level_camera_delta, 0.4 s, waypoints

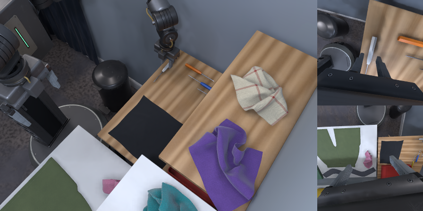R -312 565 313, 0 100 0, 45 0 90, 110. L 11 1004 759, -1 100 0, 80 0 -61, 36. Base. Camera 1842, -2 88 47, 100 3 0

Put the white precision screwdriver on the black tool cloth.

R499500500500500500500 L501520499500500500500 B500500500
